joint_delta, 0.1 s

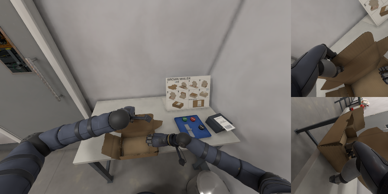R joints 11 47 -44 116 51 -39 -58, 432 -119 814, 53 5 -85, -1 100 5, 76, tips 15 2 125, 21 93 125, 4 92 125, -12 92 121, -27 91 108. L joints 62 26 -74 122 26 -95 73, 488 16 997, 14 -2 -99, -98 14 -14, 0, tips 14 -41 124, 20 -54 125, 4 -53 125, -13 -51 121, -29 -50 109. Torso joints 734. Base. Camera 133 -12 1456, 76 -11 -64, -14 -99 0

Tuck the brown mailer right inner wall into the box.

R458497509502424579478499t500500500i500498500m500500500r500500500l499503499 L497500497497499503500500t500473487i499521489m501505498r501503499l500500500 B500500500
